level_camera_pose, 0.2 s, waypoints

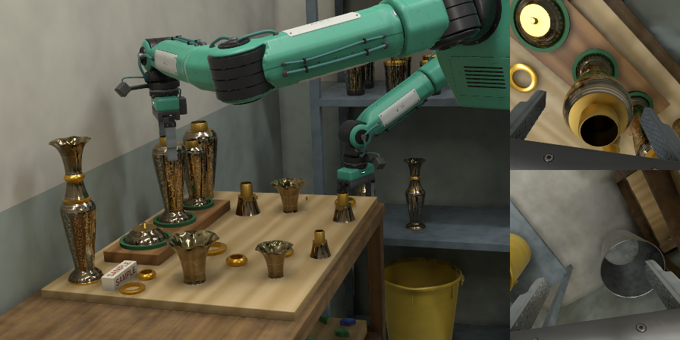R 240 647 2119, 0 100 0, -67 0 -74, 110. L -212 368 1728, -1 100 0, -23 0 97, 108. Base. Camera 1394, -1 24 97, 100 6 0
R560662780500600500433500426110 L447592682499600500477500597108 B500500500

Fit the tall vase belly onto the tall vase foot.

L447582682499600500475500597108 B501500500
